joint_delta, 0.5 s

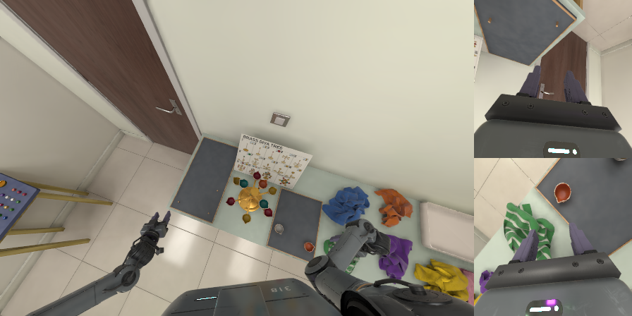R joints -6 -1 64 77 69 -93 -74, 40 -508 164, -15 27 -95, 86 51 0, 62. L joints -17 68 -63 110 38 -28 58, 273 361 240, 67 0 -74, 0 100 0, 47. Torso joints 771. Base. Head -6 69. Camera 216 -6 1079, 36 -4 -93, -10 -99 0

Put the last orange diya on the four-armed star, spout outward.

R500501499500500499500500 L500499500500500500499500 B484569505 E501500
